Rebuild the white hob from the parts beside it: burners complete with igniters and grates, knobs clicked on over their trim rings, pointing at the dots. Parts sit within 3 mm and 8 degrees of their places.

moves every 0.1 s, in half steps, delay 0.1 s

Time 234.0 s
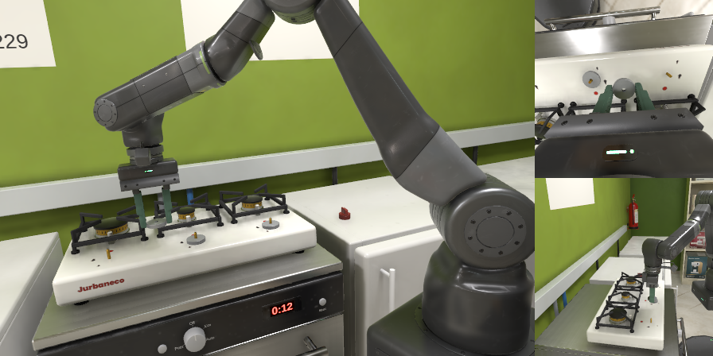C513 R430559417501600500407501464040e508462384

R402512459
R430518469
R459520481
R483512493
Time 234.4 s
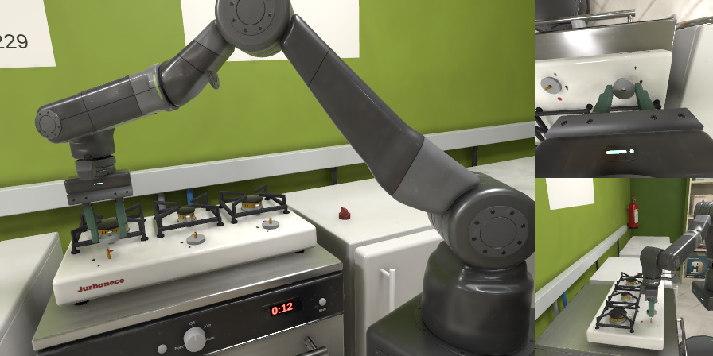C513 R414563410501600500407501464040e496472382

hold
hold
hold
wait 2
R506496500
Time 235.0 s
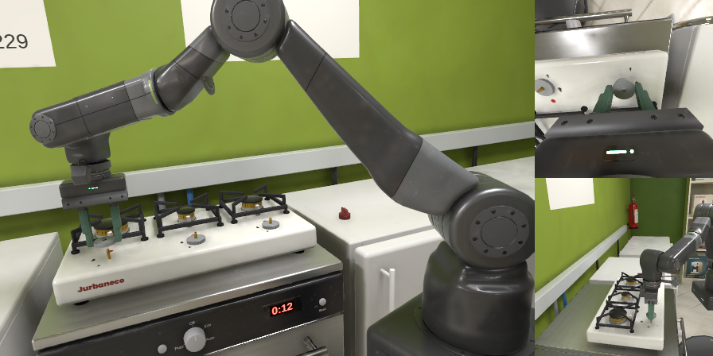C513 R413563410500600500407500464040e496472382

hold
hold
hold
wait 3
R504508501
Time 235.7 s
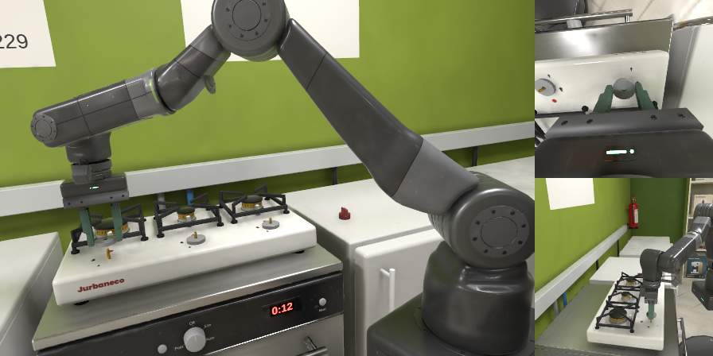C513 R414563410500600500407500464040e496472382

R504516501501500502500
R502518501
R502512499
R502508499
